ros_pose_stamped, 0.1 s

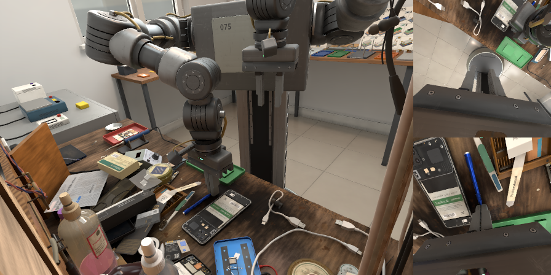R 469 -15 13, 0 0 -100, -41 -91 0, 1. L 359 107 215, 0 -1 -100, -8 -100 1, 28. Base. Camera 915 199 425, -80 -38 -47, -37 92 -11
right_pose: {position: {x: 0.4687, y: -0.0145, z: 0.0127}, orientation: {x: -0.978, y: 0.211, z: -0.001, w: 0.002}}
right_gripper: {position: 0.0006}
left_pose: {position: {x: 0.3594, y: 0.1068, z: 0.2152}, orientation: {x: 0.999, y: -0.041, z: 0.000, w: 0.003}}
left_gripper: {position: 0.0283}
base: {forward: 0.0000, left: 0.0000, turn_left: 0.000}

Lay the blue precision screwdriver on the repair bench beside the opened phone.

right_pose: {position: {x: 0.4679, y: -0.0141, z: 0.0115}, orientation: {x: -0.978, y: 0.211, z: -0.001, w: 0.001}}
right_gripper: {position: 0.0136}
left_pose: {position: {x: 0.3597, y: 0.1067, z: 0.2150}, orientation: {x: 0.999, y: -0.041, z: 0.000, w: 0.003}}
